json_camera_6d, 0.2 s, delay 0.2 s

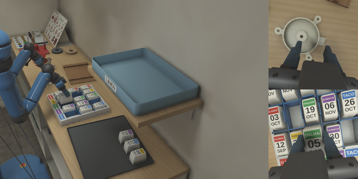R -455 23 1789, 33 66 68, 50 49 -72, 46. L -693 -148 2070, 28 69 67, 51 49 -71, 55. Base. Camera 1141, 6 -84 -54
{"right": {"position": [-0.455, 0.023, 1.789], "rotation": [0.803, -0.573, 0.166, 0.498, 0.491, -0.715], "gripper": 0.046}, "left": {"position": [-0.693, -0.148, 2.070], "rotation": [0.815, -0.540, 0.209, 0.506, 0.489, -0.711], "gripper": 0.055}, "base": [0.000, 0.000, 0.000]}

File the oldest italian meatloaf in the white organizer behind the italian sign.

{"right": {"position": [-0.458, 0.068, 1.817], "rotation": [0.800, -0.574, 0.172, 0.503, 0.488, -0.713], "gripper": 0.044}, "left": {"position": [-0.693, -0.148, 2.070], "rotation": [0.815, -0.540, 0.208, 0.506, 0.489, -0.711], "gripper": 0.055}, "base": [0.000, 0.000, 0.000]}
